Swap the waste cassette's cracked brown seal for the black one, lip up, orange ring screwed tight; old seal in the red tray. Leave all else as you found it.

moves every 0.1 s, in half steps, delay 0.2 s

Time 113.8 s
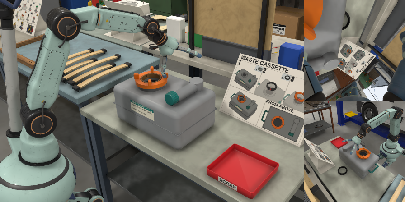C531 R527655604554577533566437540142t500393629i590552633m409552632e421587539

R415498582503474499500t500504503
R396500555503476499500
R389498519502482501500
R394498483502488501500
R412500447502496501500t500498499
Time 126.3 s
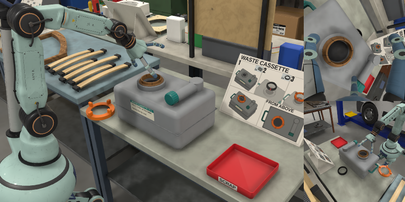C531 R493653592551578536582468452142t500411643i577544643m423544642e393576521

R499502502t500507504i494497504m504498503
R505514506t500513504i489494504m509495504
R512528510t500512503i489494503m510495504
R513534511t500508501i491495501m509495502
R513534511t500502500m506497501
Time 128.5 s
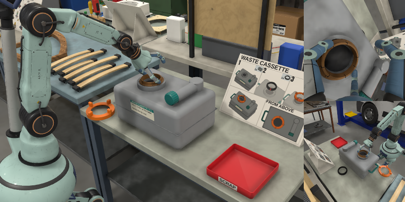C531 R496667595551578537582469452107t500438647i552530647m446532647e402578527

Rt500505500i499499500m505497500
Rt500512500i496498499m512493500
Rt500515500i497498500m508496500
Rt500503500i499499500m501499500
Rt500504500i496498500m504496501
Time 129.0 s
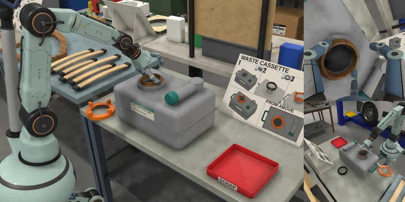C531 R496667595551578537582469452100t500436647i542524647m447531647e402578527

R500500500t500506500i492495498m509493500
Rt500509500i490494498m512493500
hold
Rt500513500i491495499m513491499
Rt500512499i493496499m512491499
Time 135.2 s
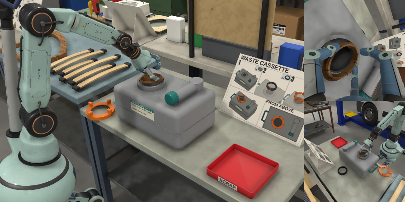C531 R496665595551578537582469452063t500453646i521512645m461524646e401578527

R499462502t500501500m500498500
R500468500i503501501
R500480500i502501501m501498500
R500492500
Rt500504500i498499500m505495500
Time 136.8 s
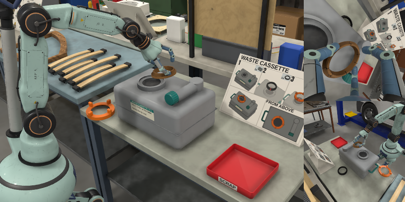C531 R514650572558578523569468436069t500452647i526515646m458525647e401578526

R577496403496528499500t500504499i498499499m505495499
R576506405498528499500t500507499i494497498m510492498
R574518404498528499500t500510499i491495497m513490498
R574530404498524499500t500509499i494496498m510491498
R571542407500522500500t500507499i499499499m505493499
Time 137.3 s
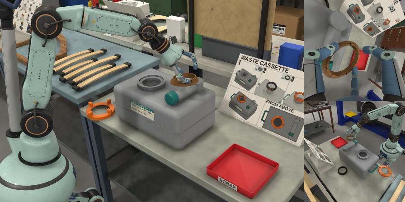C531 R535649545561579506551467420067t500451647i524514645m459525646e414582527

R567556414500522500500t500504499i503502501m502495499
R565566416500522500500t500502500i505503502m500496500
R561574421500518500500i505503502m500497500
R560580424500516500500t500501500m500498500
R555584431500516500500i503502501
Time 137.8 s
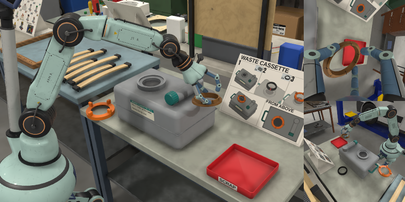C531 R554663520561579494534468412065t500453646i523513645m460524646e434591524

R552586435501514498500m501498500
R547584439501512498500t500502500i502501500
R541580444501510498500
R538576451500508500500t500504500i498499499m506495499
R535572455500508500500t500507499i494496498m510492498
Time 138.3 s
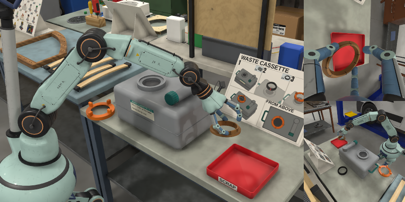C531 R566683504559580488523469408070t500451647i527516646m458526647e448603520

R532568460501508498500t500510499i491495497m513490498
R528562465501506498500i493496498m510491499
R522556469500504500500t500507500i499499500m506493500
R519552474500504500500t500504500i503502502m502494500
R515546480t500502500i505503502m500496500
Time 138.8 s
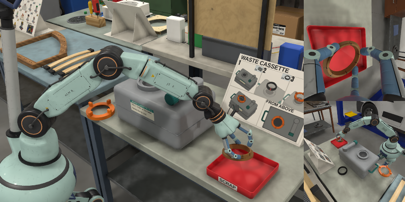C531 R577704491558580484516470406060t500453647i520511644m462524646e462620513

R514542483500502500500i505503502m500497500
R509536490t500501500i504503501m500498500
R504532495i503502501
R501524498
R500520500t500501499i502501500m501498499
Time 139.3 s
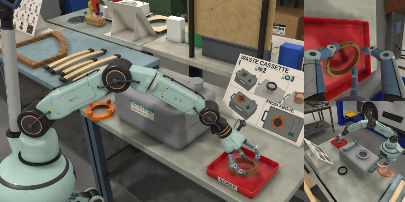C531 R580715486557580483514470406068t500452647i525515646m459525647e467629511

R500512500
Rt500503500m502496500
R500506500t500504500i498499499m504495500
Rt500506500i495497499m507492500
Ri495497499m506493500
R503502499t500502500i499500500m503497500
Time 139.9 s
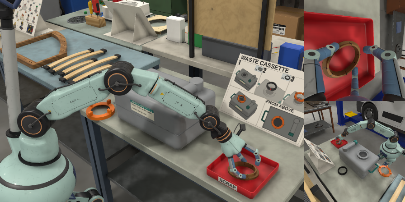C531 R580718486558580483514470406069t500452647i527515646m459526646e468630511

R507496498t500499500i504502501m499500500
R509492499t500496500i506504501m497502500
R509488499t500495500i507504501m495503500
R507484498t500487500i520511501m488506500
R505482497t500475499i532518500m478511499
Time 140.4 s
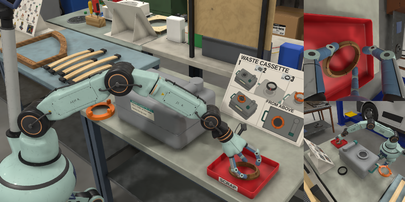C531 R582717486557580483514470406073t500449647i527516646m457527646e468631511

R502472501t500476500i535520500m476512500
R498458506t500489500m486507500
R490440520500498500500t500494500m495502500
R480424536498494499500m501499500
R473412552497490501500
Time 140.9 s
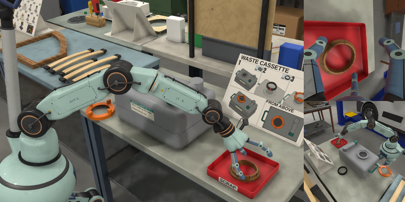C531 R582709486558580483514470406138t500424647i566538647m432540647e465625512

R466404563497488501500t500501500
R462402568497486501500
R461402570497484503500t500501500
R463406572497484503500
R459406575497484501500
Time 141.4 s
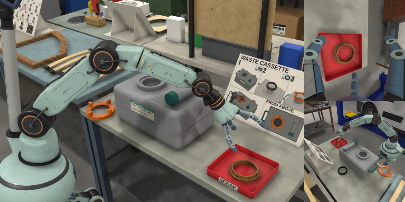C531 R574686500559579487523468408140t500422647i567539647m433539647e455610518

R455412582497482501500
R452422585495480503500
R450432591495478503500
R448442597497476501500
R445454602499474502500
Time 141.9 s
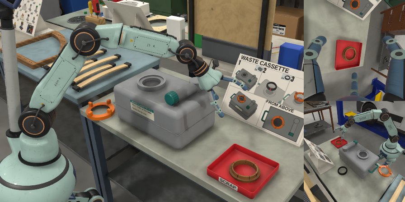C531 R562662521560580493538464415140t500422647i567539647m433539647e439595525

R442466605499472502500
R440480609497472501500
R440490609497472501500
R440500609499470502500
R440508609499470502500
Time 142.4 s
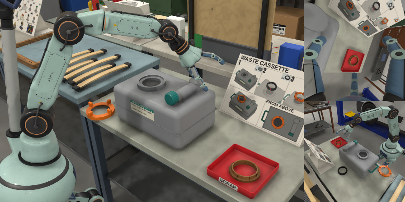C531 R545651553560580507559462429140t500422647i567539647m433539647e423586531

R441514607501470503500
R442518605501470503500
R444520598502472501500
R451518587502476501500
R459514575501480503500
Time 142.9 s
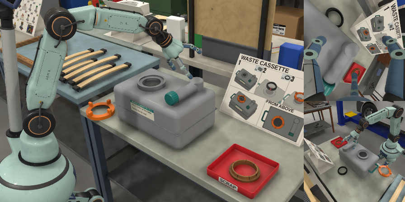C531 R529654582555581522577462448140t500422647i567539647m433539647e417584534

R467512563502484501500
R474510550502486501500
R478508537502490501500
R486504523500494500500
R495502509
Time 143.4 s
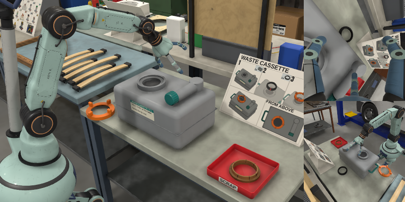C531 R519657600550581531584463461140t500422647i567539647m433539647e416584536

hold
hold
hold
B506499500
B519495500
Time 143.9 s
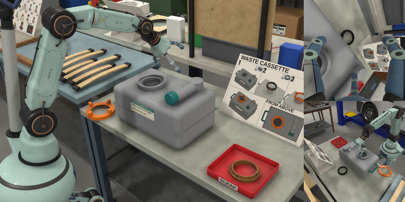C531 R518657602550581532585462463140t500422647i567539647m433539647e416584537

B534491500
B545489501
B548488501
B543489501
B533492500
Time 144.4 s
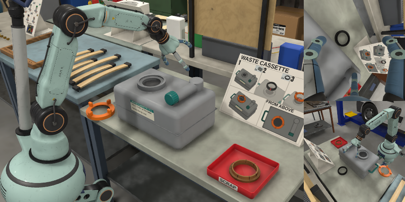C531 R533658607550581532585462463140t500422647i567539647m433539647e434584542

B516496500
R494496500500500500500
hold
hold
hold
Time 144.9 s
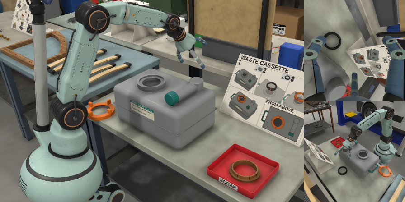C531 R545658611549581532585463463140t500422647i567539647m433539647e443585545

hold
hold
R506518506494500511500t500502500i499499500m502498500
R516540516487500521500t500505500i496498500m504497500
R526560523482498530500m504497500
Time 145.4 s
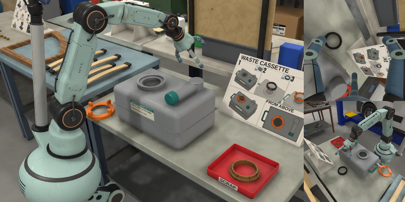C531 R544658611549581532585463463140t500422647i567539647m433539647e444586546

R526572523478498535500t500504500i497498500m504498500
R523584520478500537500i497498500m504498500
R518592516478500535500t500502500i497498500
R512596510480498531500t500498500i499500500m501499500
R505596504483498526500t500503501i495497501m506496501
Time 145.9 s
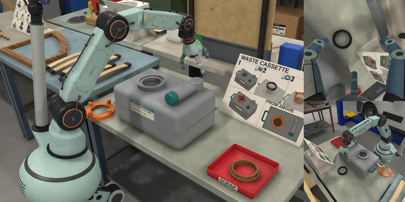C531 R549677616521597515593485468126t500428647i562536647m439535647e466606561

R499592497488500519500t500503500i499499500m500499500
R496584494492500512500t500503500i497498500m504498500
R495574496493500508500t500501499i501501499m498502499
R497560497494500504500i501501499
R499546497m497502500
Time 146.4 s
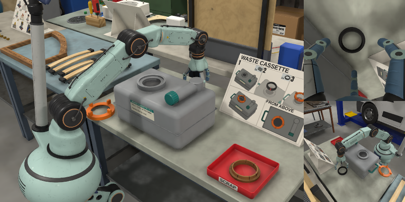C531 R549702615501600502595499470119t500431647i558533647m443533647e477623569

R498534499
R498518499
hold
hold
hold
